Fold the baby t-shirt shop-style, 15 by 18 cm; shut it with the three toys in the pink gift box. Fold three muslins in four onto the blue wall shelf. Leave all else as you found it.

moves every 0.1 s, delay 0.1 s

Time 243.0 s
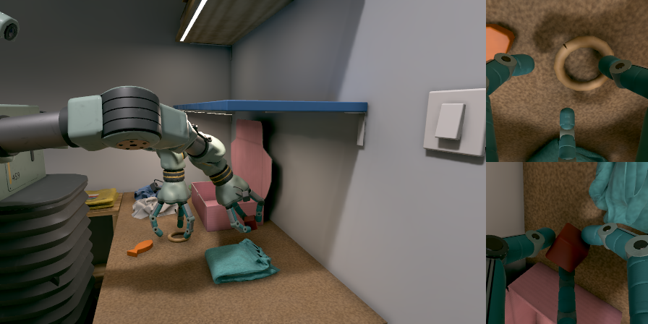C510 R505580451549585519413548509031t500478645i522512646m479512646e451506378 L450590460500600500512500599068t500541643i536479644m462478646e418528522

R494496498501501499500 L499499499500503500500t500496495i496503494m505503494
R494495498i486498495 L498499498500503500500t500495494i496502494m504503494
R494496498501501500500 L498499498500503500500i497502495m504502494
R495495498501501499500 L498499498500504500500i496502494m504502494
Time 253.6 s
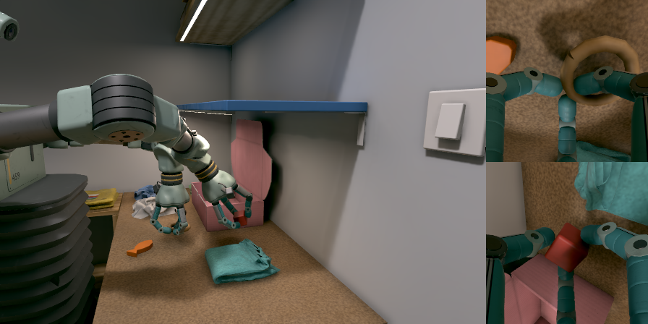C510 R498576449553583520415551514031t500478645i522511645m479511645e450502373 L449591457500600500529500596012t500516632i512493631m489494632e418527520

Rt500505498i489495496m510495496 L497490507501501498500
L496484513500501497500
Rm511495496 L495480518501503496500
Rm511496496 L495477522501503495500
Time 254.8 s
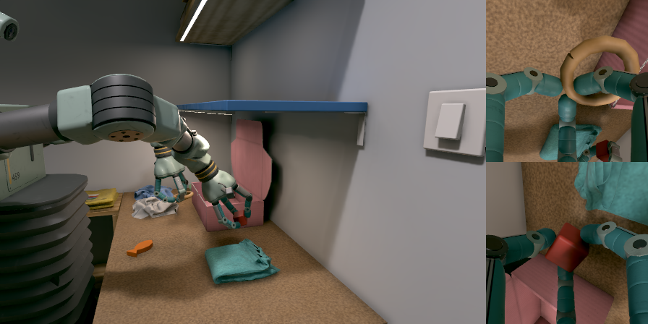C510 R498576449553583520415551514030t500479644i522511646m479510646e450502373 L449574481522597505541486590012t500516632i512493631m489494632e406514540

L515488531505506489500
L517490528505506489500
Rm512497495 L520493522506507489500
L522496516506508490500
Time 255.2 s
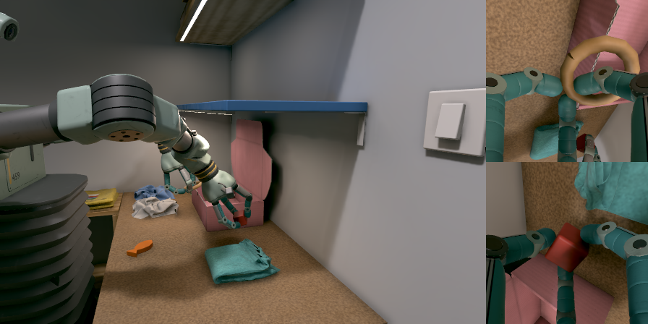C510 R498576449553583520415551514030t500479644i522511646m479510646e450502373 L455570493537593508545474586012t500516632i512493631m489494632e399511547

L525499512507509490500
L528500510508509490500
Ri487497495m512498496 L531500510508510491500
L532500509508510492500
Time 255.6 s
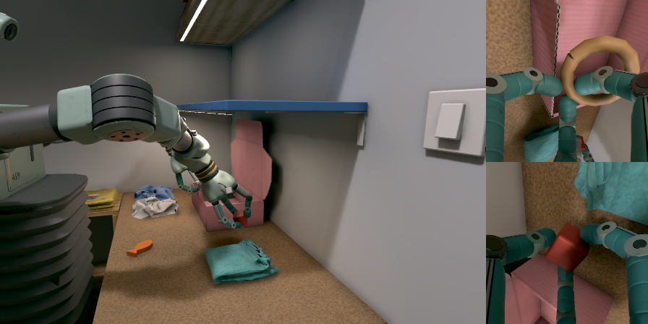C510 R498576449553583520415551514030t500479644i522511646m479510645e450502373 L466569498549586512550461577012t500516632i512493631m489494632e397512549

L530502509508510495500
L528505508507510499500
L526511508505509504500
L525518508504509508500
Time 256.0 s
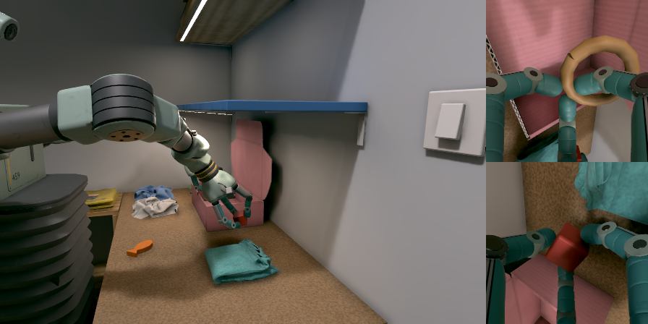C510 R498576449553583520415551514030t500479644i522511646m479511646e450502373 L478571501555583513558452565012t500516632i512493631m489494632e400514547

Ri487498495 L523523507503509511500
L519525506502508513500
Rm513498495 L515525504500507515500
Ri487497495 L512523503499507516500
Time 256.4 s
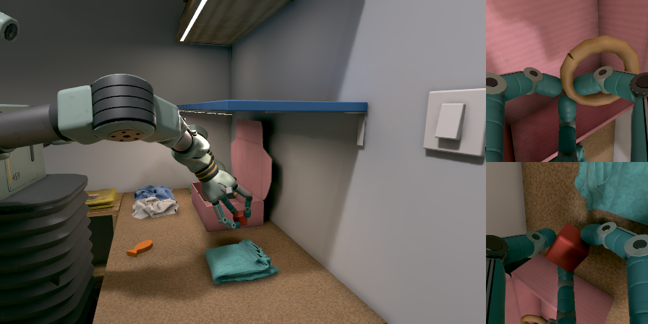C510 R498576449553583520415551514030t500479644i522512646m479511646e450502373 L486581504542590510572460556012t500516632i512493631m489494632e405517542

L509520502498506517500
L506520502497505519500
L504519501497503518500
L502518500497501516500
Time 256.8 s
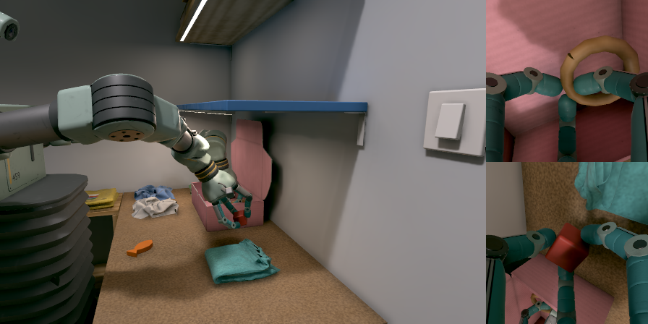C510 R498576449553583520415551514030t500479644i522511646m479511646e450502373 L490590505520598505583480552012t500516632i512493631m489494632e412520532

Rt500502499 L500514500497500512500
L499509499498500508500
L499504500499500505500
hold
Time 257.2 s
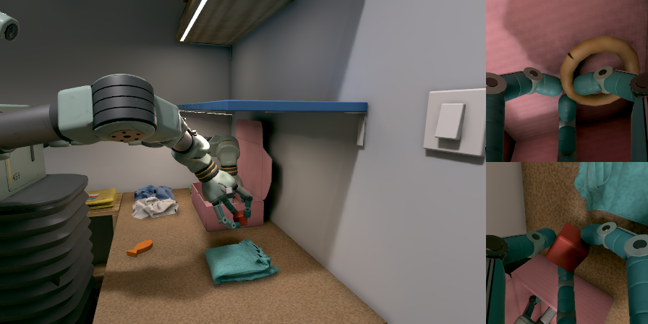C510 R498576449553583520415551514030t500479644i522511646m479511646e450502373 L490595505505600501586495551012t500516632i512493631m489494632e418524521

hold
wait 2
Rt500502500i486497495
hold
L497499499
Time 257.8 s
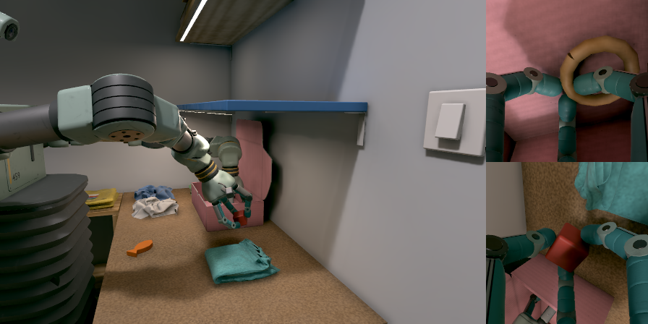C510 R498576449553583520415551514030t500479644i522511646m479511646e450502373 L490596505504600501586496552012t500516632i512493631m489494632e419524519

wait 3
Ri486498495
hold
L498500499
L498501499
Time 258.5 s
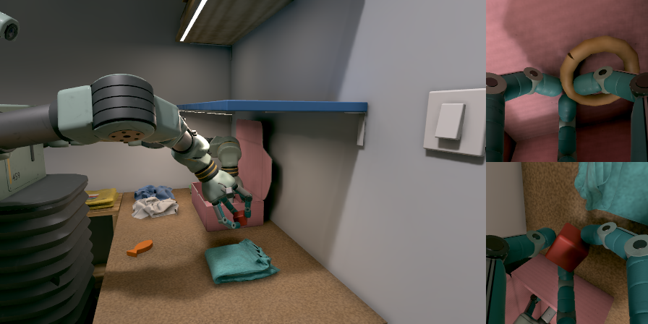C510 R498576449553583520415551514030t500479645i522512646m479511646e450502373 L490596505504600501586496552012t500516632i512493631m489494632e419524519

L498501499
L498501500
L498501500
Rm514498495 L498501500
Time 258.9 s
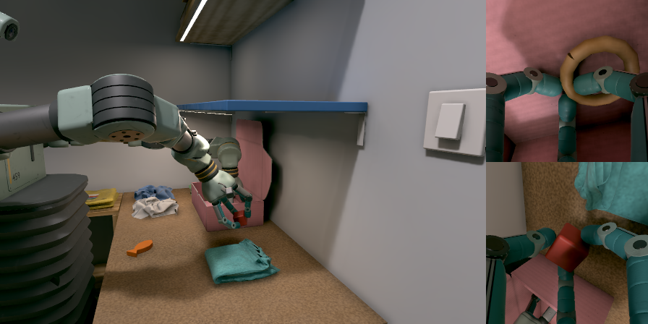C510 R498576449553583520415551514030t500479645i522512646m479511646e450502373 L490597505504600501586496552012t500516632i512493631m489494632e419525519

L498501499
L498501499
Ri487498495m513499495 L498501499
L499501500
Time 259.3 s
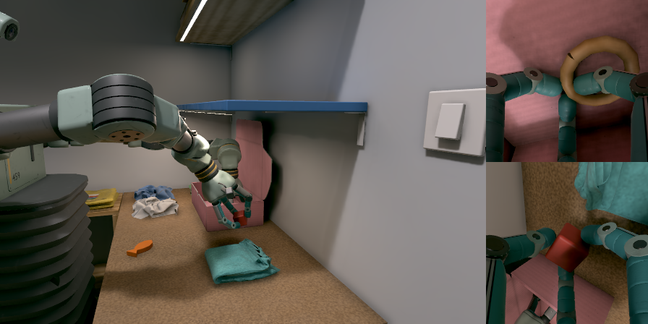C510 R498576449553583520415551514030t500479645i522512646m479511646e450502373 L490598505504600501586496552012t500516632i512493631m489494632e419525519

hold
Rt500501499i486497495m514498495 L498501499
L498499499
hold
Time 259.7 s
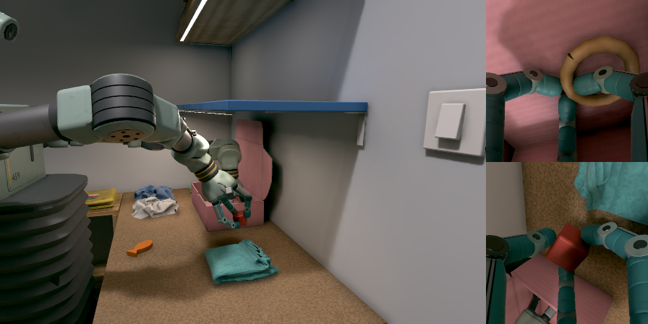C510 R498576449553582520415551514031t500479645i522512646m479511646e450502373 L490598505504600501586496552012t500516632i512493631m489494632e419526519

hold
Ri486498495
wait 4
Rt500501500
hold
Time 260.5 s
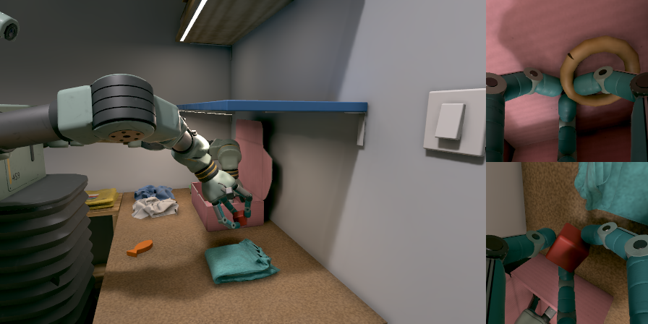C510 R498576449553583520415551514031t500479644i522512646m479511646e450502373 L490598505504600501586496552012t500516632i512493631m489494632e419526519

Lt500497498i500501500m501502499
Lt500499500m500501500
L498498500t500501500i501499500m499499500
Lt500502500i502499500m498499500
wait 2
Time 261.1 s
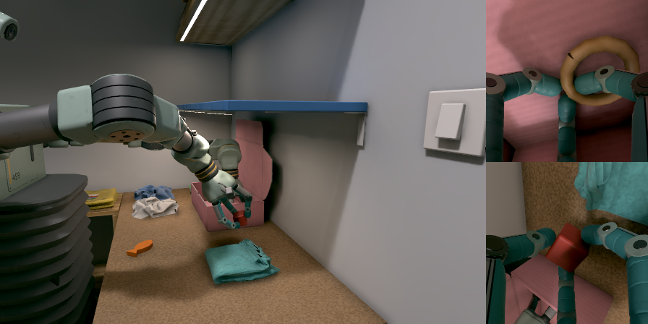C510 R498576449553583520415551514031t500479645i522512646m479511646e450502373 L490598505504600501586496552015t500517632i512492631m488493632e419526519

Lt500502500i502499500m498499500
Li502499500m498499500
Lt500501500i502499500m497498500
Li502499501m497498501
Lt500502500i503498501m496498501
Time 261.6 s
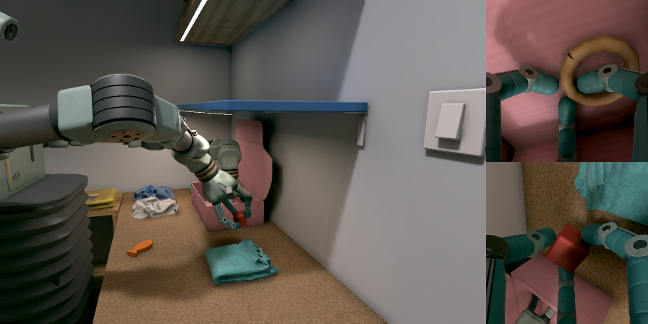C510 R498576449553583520415551514031t500479645i522512646m479511646e450502373 L490598505504600501586496552020t500520632i515491631m485491632e419526519

L498497499
L497492500500500497500i503498500m497498500
L495479501502501492500i502499500
L493468503503500486500t500502500i502499500m498499500
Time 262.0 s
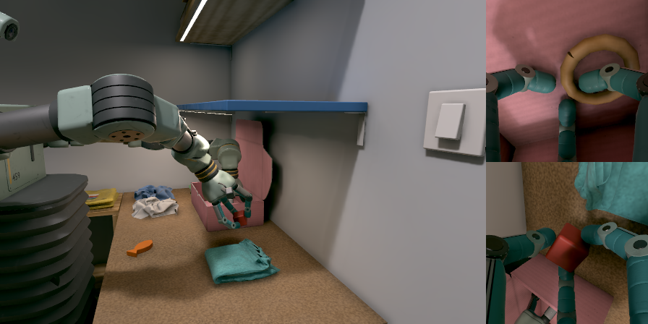C510 R498576449553583520415551514031t500479645i522512646m479511646e450502373 L490597505505600501586496552026t500521632i518489632m482490633e419525520

L491466503504499483500
L490471503503497481500i502499500m499499500
L489476503503496481500m499499500
L487478503502495482500t500502500i502499500m498499500
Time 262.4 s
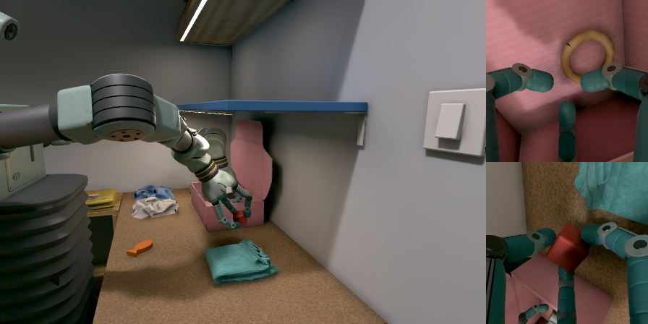C510 R498576449553582520415551514031t500479645i522512646m479511646e450502373 L488586506525597506582475552030t500523632i520488632m480489632e410518535

L484477504501494484500
L480476506499492485500t500503500i502499500m498499500
L475476507497490486500
L471477508496489488500t500502500i502499500m498499500
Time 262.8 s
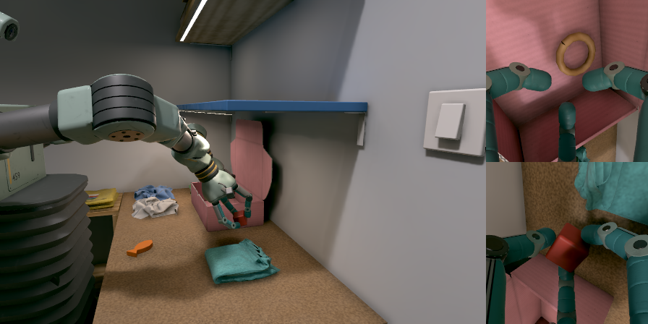C510 R498576449553583520415551514031t500479645i522512646m479511646e450502373 L483578508546588510570457557034t500525632i521487632m478488633e401515546

L468480509495488491500
L467483510494488494500t500502500i502499500m498499500
L467487510493489498500m499499500
L467490511492490502500m499499500
